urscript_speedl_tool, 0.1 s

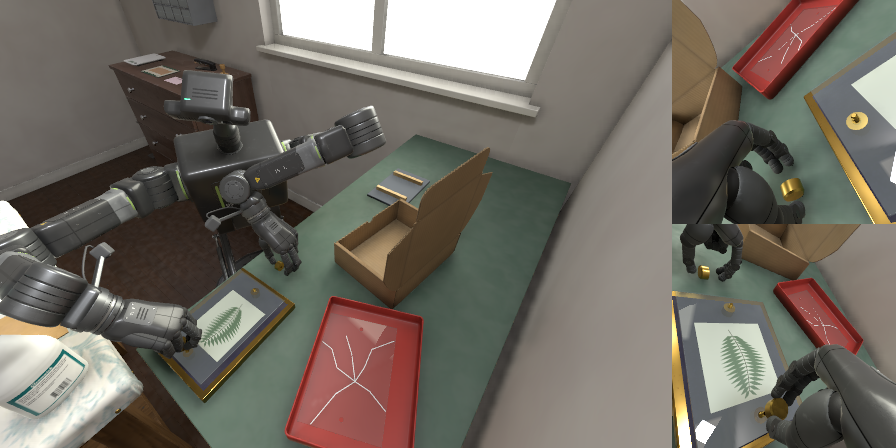R -298 544 267, 0 100 0, 99 0 13, 17, tips 15 30 124, 23 61 126, 6 62 125, -10 43 56, -22 41 51. L -148 603 497, 0 100 0, -84 0 54, 38, tips 15 -20 124, 24 -73 125, 6 -73 125, -10 -40 66, -21 -39 60. Base. Camera 605, -1 68 73, 100 1 0

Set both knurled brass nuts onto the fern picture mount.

speedl(in_tool([0.000, 0.000, 0.000, 0.00, 0.00, 0.00]), a=5) # right
rq_move(249) # right
set_thumb([0.000, 0.000, 0.000]) # right
set_index([0.000, 0.000, 0.000]) # right
set_middle([0.000, 0.000, 0.000]) # right
set_ring([0.000, 0.000, 0.000]) # right
set_little([0.000, 0.000, 0.000]) # right
speedl(in_tool([-0.005, -0.030, -0.009, 0.00, 0.00, 0.00]), a=5) # left
rq_move(154) # left
set_thumb([0.000, 0.000, 0.000]) # left
set_index([0.000, 0.000, 0.000]) # left
set_middle([0.000, 0.000, 0.000]) # left
set_ring([0.000, 0.000, 0.000]) # left
set_little([0.000, 0.000, 0.000]) # left
set_base([0.000, 0.000, 0.00])
